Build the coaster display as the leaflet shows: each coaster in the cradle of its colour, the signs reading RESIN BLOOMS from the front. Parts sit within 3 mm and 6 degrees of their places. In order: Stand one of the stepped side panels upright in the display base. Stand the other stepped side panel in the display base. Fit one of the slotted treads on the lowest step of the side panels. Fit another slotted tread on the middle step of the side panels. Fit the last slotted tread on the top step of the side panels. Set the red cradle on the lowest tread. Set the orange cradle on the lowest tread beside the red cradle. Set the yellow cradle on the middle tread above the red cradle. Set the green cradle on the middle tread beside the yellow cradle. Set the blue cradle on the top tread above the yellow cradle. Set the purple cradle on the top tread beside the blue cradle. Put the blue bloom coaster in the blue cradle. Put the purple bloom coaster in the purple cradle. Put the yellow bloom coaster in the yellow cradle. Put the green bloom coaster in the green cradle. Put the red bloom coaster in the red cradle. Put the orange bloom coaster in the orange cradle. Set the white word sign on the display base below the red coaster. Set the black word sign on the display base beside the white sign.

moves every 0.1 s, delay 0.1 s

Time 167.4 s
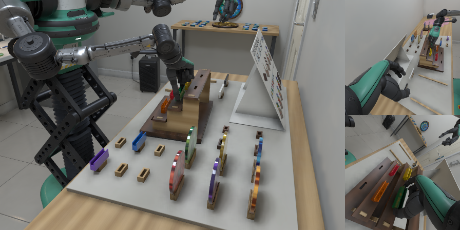C528 R509591461520598494527500596043t515507624i515586625m506545563r490542556l478542551e415552429 L555547570466592483455500589040t515481625i523426625m506426625r490460566l478461559e489539617

R499504500
R500503500
R500502500
hold
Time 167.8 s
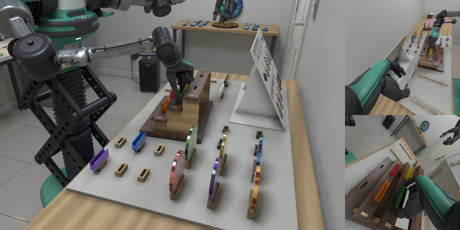C528 R509592461520598494527500596043t515507624i515586625m506545563r490542556l478542551e415553429 L555547570466592483455500589040t515481625i523426625m506426625r490460566l478461559e489539617

hold
R500501500t501511500i501489500
R500500500t501500500i500500501
Rt500499500i500501500
Rt500498500i500501500
Rt500498500i500501500
R498498500t500498500i500502500
R490489499t500492500i500509500m500499504r500500503l500499503
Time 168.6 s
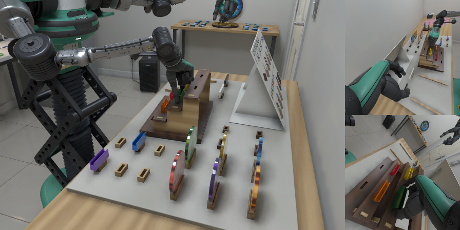C528 R509593461520598494527500596047t515504624i515588626m506545563r490542556l478542551e415553429 L555547570466592483455500589040t515481625i523426625m506426625r490460566l478461559e489539617

R480481496t500488500i500513500m500498507r500499504
R467487488500501500500t500486499i500515498m500498508r500498508l501498506
R457499480500502500500m500500506l500499503
R457507468501502501500m500501504
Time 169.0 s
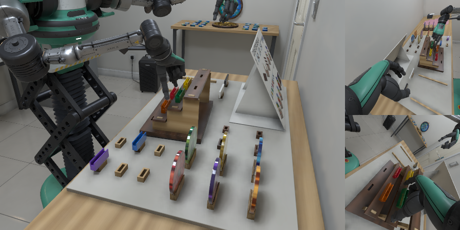C528 R500588458520598494528500596068t515490624i515604624m506543570r490540562l479540555e408552425 L555547571466592483455500589040t515481625i523426625m506426625r490460566l478461559e489539617

R464509458501502501500m500501503r500500502l500500502e459496482
R471510452i501500500r500500502
R475513451500502501500
R478522455l500500502
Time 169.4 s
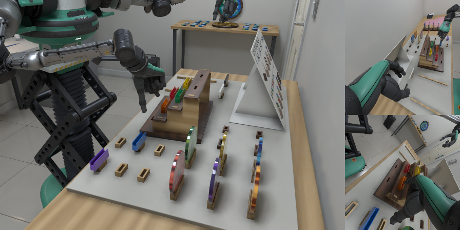C528 R485591441520598494531500595072t515488623i515606624m506544574r490540566l478540558e390552417 L555547570466592483455500589040t515481625i523426625m506426625r490460566l478461559e489539617

R481530461
R487534474500501500500
R493532487l501499501
R498524496
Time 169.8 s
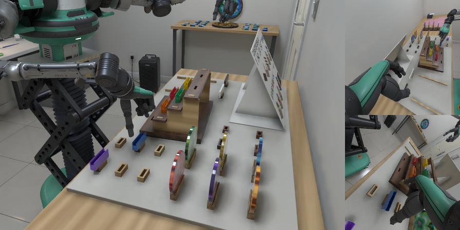C528 R478604428520598494532499595072t515488623i515606624m506544574r490540566l478540559e382553416 L554547570466592483455500589040t515481625i523426625m506426625r490460566l478461559e489539617

R500513499
R500505500
R500502501
R500501501
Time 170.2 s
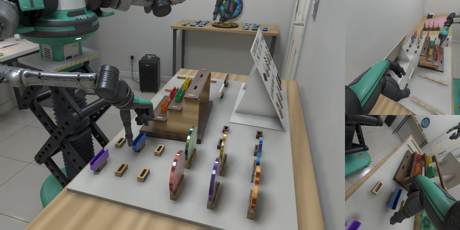C528 R478609427519598494533500595072t515488623i515606624m506544574r490540566l479539560e382555417 L555547570466592483455500589040t515481625i523426625m506426625r490460566l478461559e489539617

hold
hold
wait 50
R499506500t500510502i500489502
R499513500t500515502i500483502
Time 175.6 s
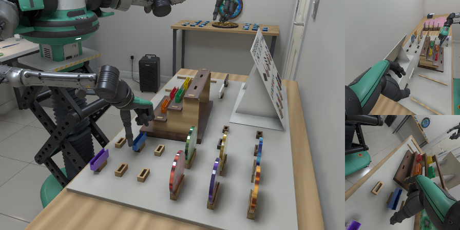C528 R478609427520598494532500595071t515488623i515606624m506544574r490540566l479539560e382555417 L555547570466592483455500589040t515481625i523426625m506426625r490460566l478461559e489539617

R500515500t500515501i500484501
R500512500t500511500i500488500
R500507500499500500500t500509500i500489500
Rt500506500i500499500
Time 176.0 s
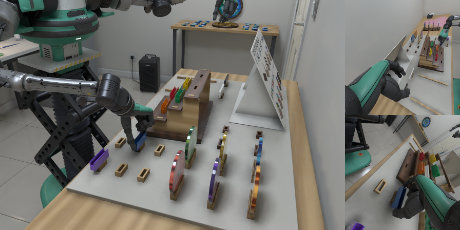C528 R478615427519598494532500595046t515505625i515587625m506544574r490540566l479539560e382557418 L555547570466592483455500589040t515481625i523426625m506426625r490460566l478461559e489539617

Rt500507500i500493500m500500499r500501499l500500499
Rt501515499i501485499m500500497r500500497l500500497
Rt501521498i501478498l501500497
Rt501521499m500500497r500500497
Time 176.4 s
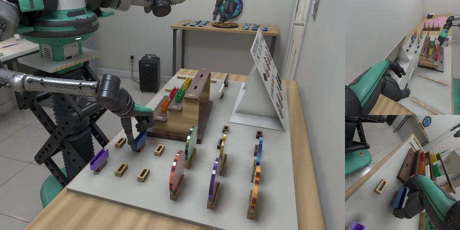C528 R478615427519598493532500595044t515506624i515586625m506544572r490540564l479539558e382557418 L555547570466592483455500589040t515481625i523426625m506426625r490460566l478461559e489539617

Rt501522498i502477498m500500497r500500497l501501497
Rm500500497r500500497
R500497499m500500497r500500497
R500494499m500500497r500500497l500500498
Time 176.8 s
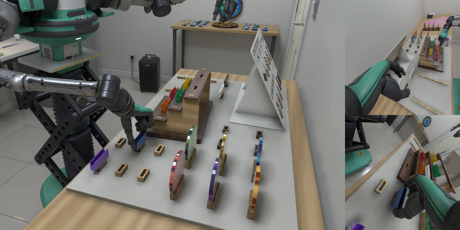C528 R478615427519598493532500595043t515506624i515586625m506544568r490540561l479540555e382557418 L555547570466592483455500589040t515481625i523426625m506426625r490460566l478461559e489539617

R500489500
R500486501m500500497r500501497l500500498e499492496
R505479506
R511473513
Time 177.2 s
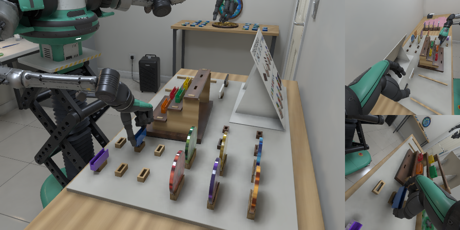C528 R478610427519598493533501595043t515506624i515585625m506544565r491540558l479540553e382556418 L555547570466592483455500589040t515481625i523426625m506426625r490460566l478461559e489539617

R518467522m500501498r499501499l500501499
R522463527500499500500
R524461529
R525462530500499500500r500502499l500501499
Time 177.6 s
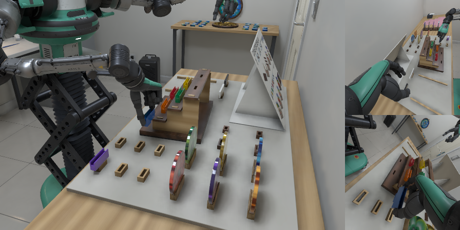C528 R486597436520598493532500595044t515506624i515585625m506545563r490541557l479541552e388553417 L555547570466592483455500589040t515481625i523426625m506426625r490460566l478461559e489539617

R526463531500499500500
R527465532500498500500
R529468534e535488511
R530471536e536487514
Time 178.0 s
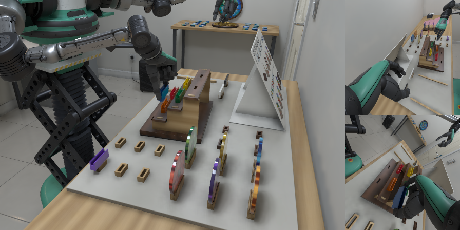C528 R495583447519598493530500595044t515506624i515585625m506545563r490543556l478542551e401550420 L555547570466592483455500589040t515481625i523426625m506426625r490460566l478461559e489539617

R532476537500499499500e537488518
R533480539
R533487540500499499500
R534492541500499500500
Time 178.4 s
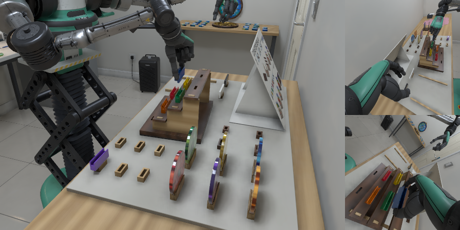C528 R510573464520598494529500596044t515506624i515585625m506545563r490543556l478542551e416545427 L555547570466592483455500589040t515481625i523426625m506426625r490460566l478461559e489539617

R535497541500498500500
R534500540
R528504534
R521506525
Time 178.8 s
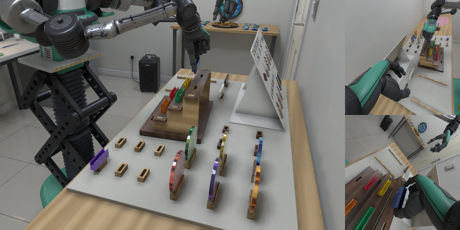C528 R525572481519598494527500596044t515506624i515585625m506545563r490543556l478542551e432541441 L555547570466592483455500589040t515481625i523426625m506426625r490460566l478461559e489539617

R511508513
R504507504
R500506500500500499500
hold
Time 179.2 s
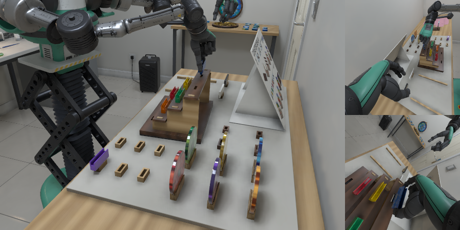C528 R529575486519598494527500596044t515506624i515585625m506545563r490543556l478542551e436541449 L555547570466592483455500589040t515481625i523426625m506426625r490460566l478461559e489539617

R500501500
hold
hold
hold
hold
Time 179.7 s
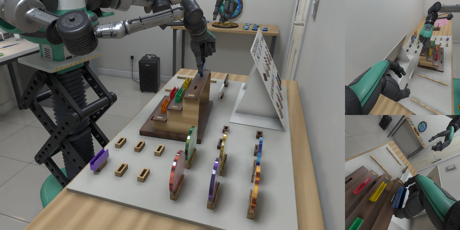C528 R529575486520598494527500596044t515506624i515585625m506545563r490543556l478542551e436541449 L555547570466592483455500589040t515481625i523426625m506426625r490460566l478461559e489539617

hold
R499499500
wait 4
R500502500501500499500
R500503500
R500503500
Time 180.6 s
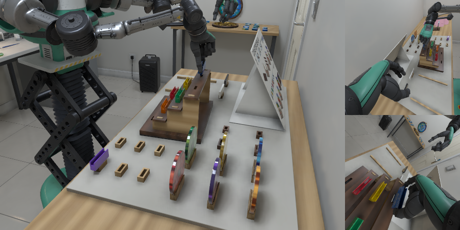C528 R529576486521598495526499596044t515506624i515585625m506545563r490543556l478542551e436542448 L555547570466592483455500589040t515481625i523426625m506426625r490460566l478461559e489539617

R500502500
R499503500
R499503500
R500503500
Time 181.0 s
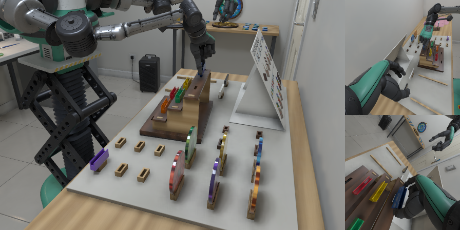C528 R529577486521598495526499596044t515506624i515585625m506545563r490543556l478542551e436542448 L555547570466592483455500589040t515481625i523426625m506426625r490460566l478461559e489539617

R500503500
R500504500
R499504500
R499504500
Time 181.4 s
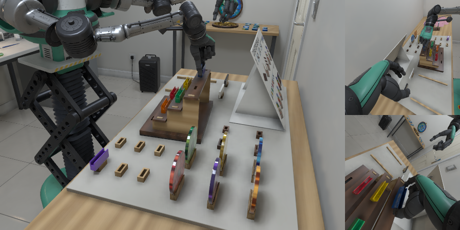C528 R529579486521598495527499596044t515506624i515585625m506545563r490543556l478542551e436543448 L555547570466592483455500589040t515481625i523426625m506426625r490460566l478461559e489539617

R500504500
R500505500e500498499
hold
hold
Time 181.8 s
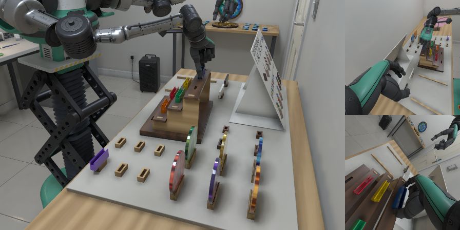C528 R529581486521598495526499596044t515506624i515585625m506545563r490543556l478542551e435544448 L555547570466592483455500589040t515481625i523426625m506426625r490460566l478461559e489539617

hold
Rt501517499i501483499
R500500500t500506500i500494500
R500499500t500499500i500501500
Rt500499500i500501500
Rt500498500i500502500
R499497499t500498500i500502500
R496485496t500495500i500506500m500500502r500499501l500499501
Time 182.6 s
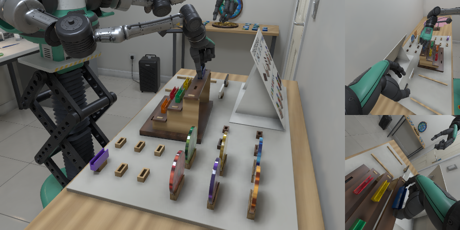C528 R529580486521598495527499596047t515504624i515588625m506545563r490543556l478542551e435543448 L555547570466592483455500589040t515481625i523426625m506426625r490460566l478461559e489539617

R491472490t500490500i500511500m500499506r500499502
R479470478t500486499i500513499m500498507r500498506l501498505
R468479465t500489498i500511498m500499507r500499504l501499504
R462493458500501501500m500500506r500497504
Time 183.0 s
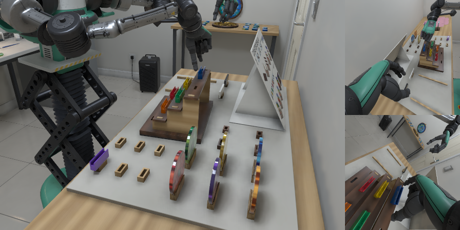C528 R525572482521598495527499596062t515494624i515599625m506544568r490542558l478540552e432541443 L555547571466592483455500589040t515481625i523426625m506426625r490460566l478461559e489539617

R461504456r500498503l500500502
R460512457500501501500t500499500r500499503e459510466
R461516457r500500502l500500502
R461518458500501501500r500500502l500500502
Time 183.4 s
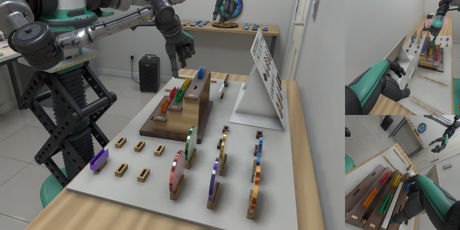C528 R507572462521598494528500596071t515488623i515605623m506544574r490539564l478539557e417545428 L555547570466592483455500589040t515481625i523426625m506426625r490460566l478461559e489539617

R461519458r500500502
R462520458500501501500r500501501l500500502
R462521458r500501501
R463522459500501501500l501500501
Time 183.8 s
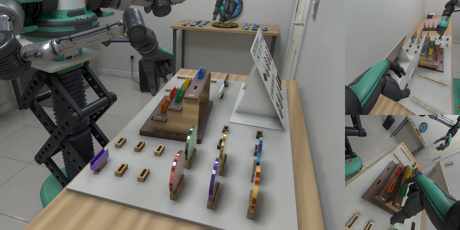C528 R493579448521598494529500596071t515488623i515605623m506544574r490539565l478539558e399549419 L555547570466592483455500589040t515481625i523426625m506426625r490460566l478461559e489539617

R463522459e459497489
R463522460501501501500
R463523459
R464523460500501501500
